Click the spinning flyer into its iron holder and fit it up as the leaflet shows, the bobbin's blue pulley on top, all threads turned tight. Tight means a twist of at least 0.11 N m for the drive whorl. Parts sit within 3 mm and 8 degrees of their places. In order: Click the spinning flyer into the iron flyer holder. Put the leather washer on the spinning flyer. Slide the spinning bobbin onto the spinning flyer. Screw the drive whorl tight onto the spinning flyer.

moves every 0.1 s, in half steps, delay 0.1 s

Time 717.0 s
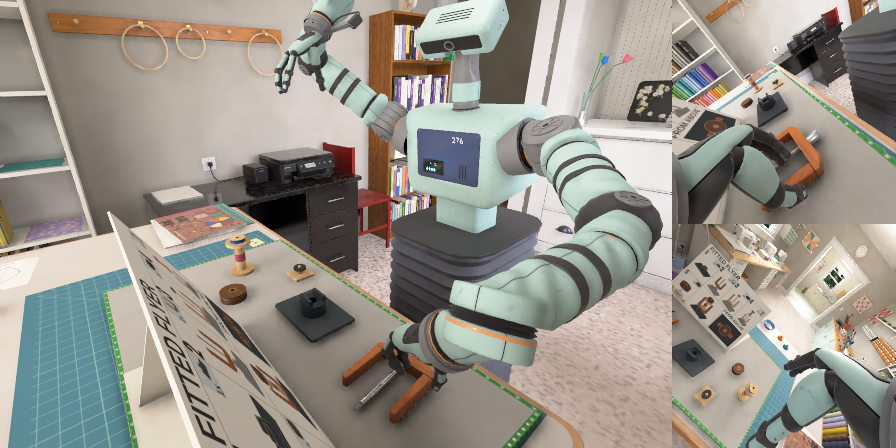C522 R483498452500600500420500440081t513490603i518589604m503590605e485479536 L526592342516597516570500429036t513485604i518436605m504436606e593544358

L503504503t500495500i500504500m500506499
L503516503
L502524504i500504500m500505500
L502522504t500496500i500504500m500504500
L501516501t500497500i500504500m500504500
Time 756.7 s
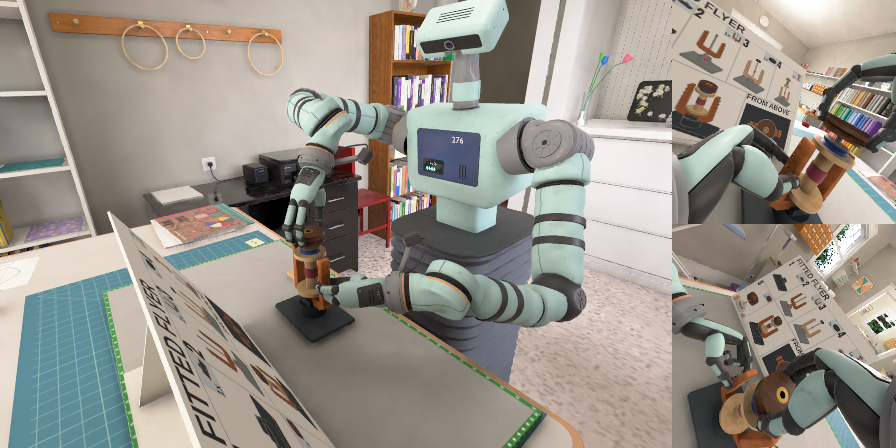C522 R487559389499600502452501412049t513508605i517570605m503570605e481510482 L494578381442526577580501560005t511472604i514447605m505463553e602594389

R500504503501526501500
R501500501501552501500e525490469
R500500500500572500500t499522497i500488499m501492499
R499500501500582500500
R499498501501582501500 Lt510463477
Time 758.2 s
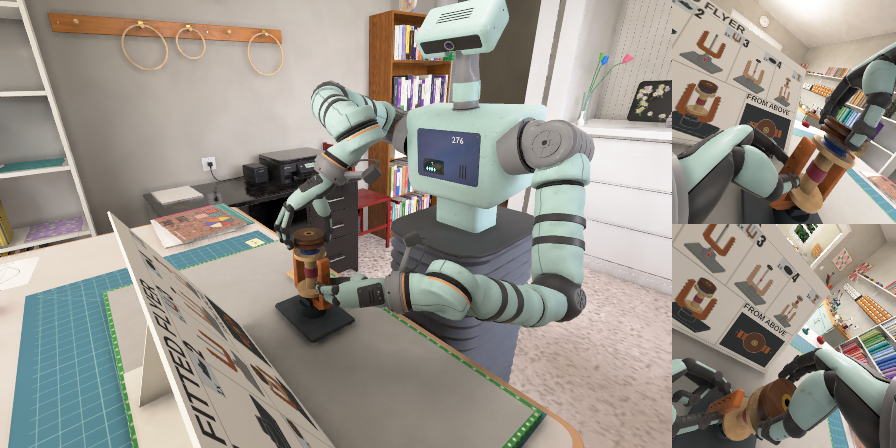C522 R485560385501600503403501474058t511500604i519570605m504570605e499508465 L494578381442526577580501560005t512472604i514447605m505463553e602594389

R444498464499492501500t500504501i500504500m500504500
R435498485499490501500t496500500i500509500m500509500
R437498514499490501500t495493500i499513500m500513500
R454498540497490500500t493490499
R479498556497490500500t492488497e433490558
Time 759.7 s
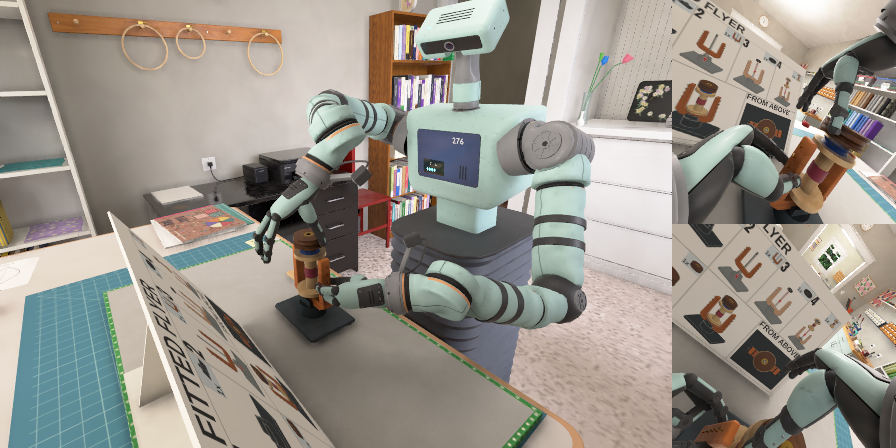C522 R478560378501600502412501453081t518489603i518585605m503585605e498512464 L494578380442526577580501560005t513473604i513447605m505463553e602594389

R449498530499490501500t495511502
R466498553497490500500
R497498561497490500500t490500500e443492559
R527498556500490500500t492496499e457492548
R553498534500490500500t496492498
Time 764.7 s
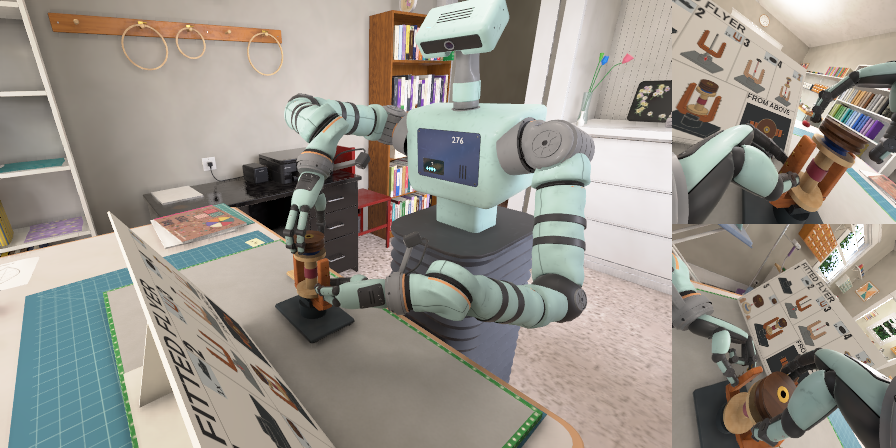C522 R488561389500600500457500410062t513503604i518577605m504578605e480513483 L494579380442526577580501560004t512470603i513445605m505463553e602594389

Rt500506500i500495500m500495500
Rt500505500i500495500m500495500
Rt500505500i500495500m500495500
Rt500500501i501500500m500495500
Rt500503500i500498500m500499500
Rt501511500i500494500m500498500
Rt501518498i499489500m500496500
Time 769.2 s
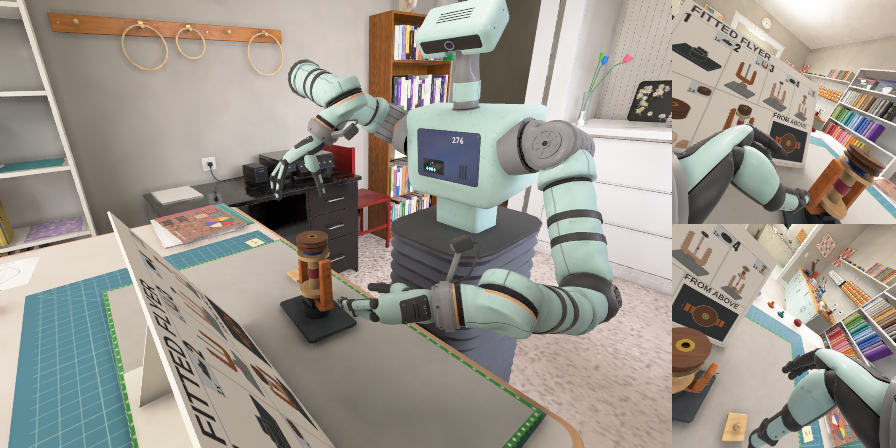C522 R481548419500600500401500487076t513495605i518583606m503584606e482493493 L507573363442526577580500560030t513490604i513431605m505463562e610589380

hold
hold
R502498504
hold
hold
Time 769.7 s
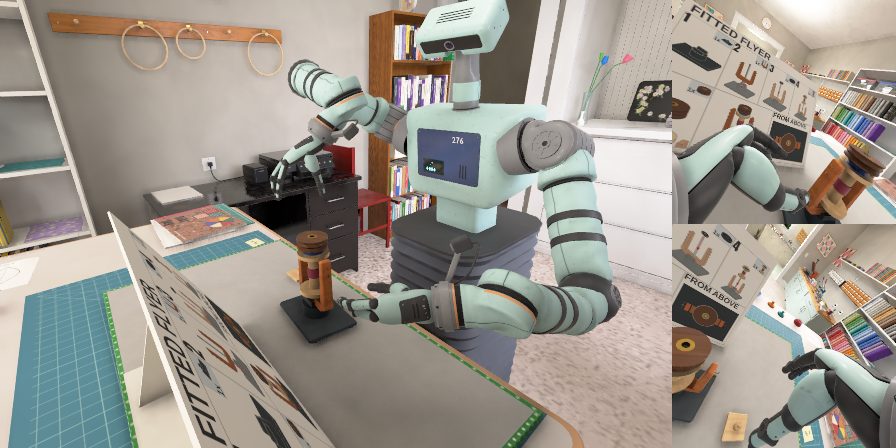C522 R481548419500600500401500487076t513495605i518583606m503584606e482493493 L507573363442526577580500560030t513490604i513431605m505463562e610589380

hold
hold
hold
hold
hold
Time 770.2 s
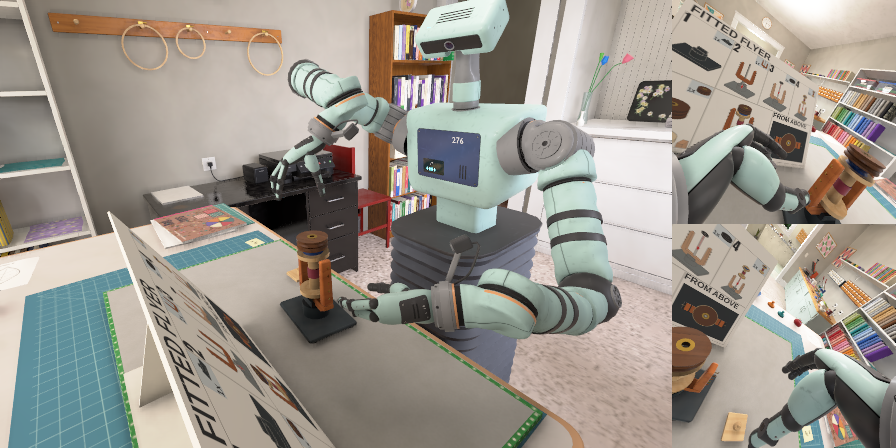C522 R481548419500600500401500487076t513495605i518583606m503584606e482493493 L507573363442526577580500560030t513490604i513431605m505463562e610589380

done
